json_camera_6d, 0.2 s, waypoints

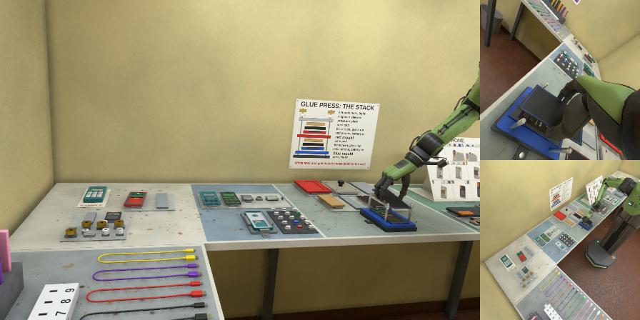R 535 130 1280, -11 92 37, -97 -3 -23, 63, tips 16 8 124, 24 86 125, 6 86 125, -10 42 59. Base. Camera 478, 7 -97 -23
{"arm": {"position": [0.535, 0.130, 1.280], "rotation": [0.200, 0.383, -0.902, -0.973, -0.027, -0.228], "gripper": 0.063, "thumb": [0.016, 0.008, 0.124], "index": [0.024, 0.086, 0.125], "middle": [0.006, 0.086, 0.125], "ring": [-0.010, 0.042, 0.059]}, "base": [0.000, 0.000, 0.000]}

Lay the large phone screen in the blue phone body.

{"arm": {"position": [0.532, 0.152, 1.285], "rotation": [0.204, 0.379, -0.902, -0.974, -0.017, -0.227], "gripper": 0.048, "thumb": [0.016, 0.015, 0.124], "index": [0.023, 0.084, 0.125], "middle": [0.006, 0.084, 0.125], "ring": [-0.010, 0.042, 0.059]}, "base": [0.000, 0.000, 0.000]}
